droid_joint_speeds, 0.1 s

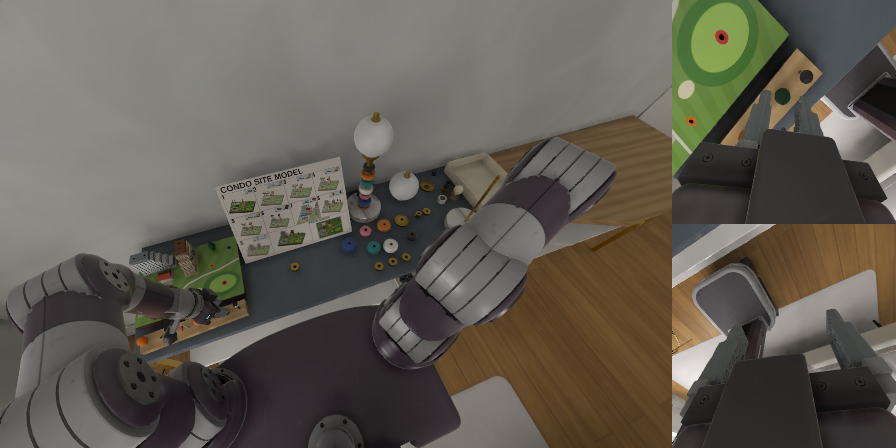R joints 69 8 54 118 -16 -1 -38, 138 -389 139, 1 -1 -100, -26 -97 0, 94. L joints 21 2 89 76 57 18 -134, 334 233 83, 14 -22 -97, -85 -53 -1, 30. Torso joints 770. Base. Camera 7 -25 873, 52 -19 -83, -34 -94 0

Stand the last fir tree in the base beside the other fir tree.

[0.00, 0.03, -0.11, 0.08, -0.01, 0.00, 0.01, 0.00, -0.01, 0.34, -0.01, -0.17, 0.44, -0.08, -0.46, 0.68, -0.012, 0.000, 0.000, 0.00]
